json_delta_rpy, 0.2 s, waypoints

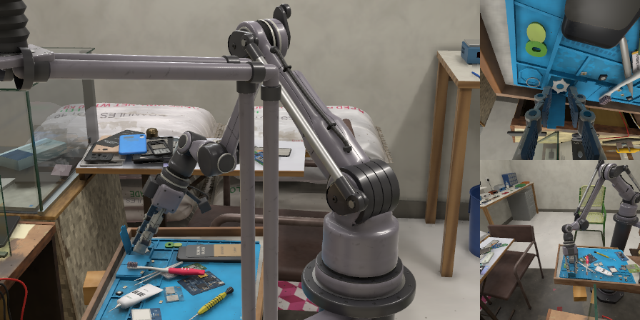R 553 64 35, 21 45 -87, -90 43 1, 26. Camera -620 696 697, 75 -57 -34, -61 -79 -1

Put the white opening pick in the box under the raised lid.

{"arm": {"rotation": {"roll": -0.1, "pitch": 0.0, "yaw": 0.1}, "grip": 0.30}}
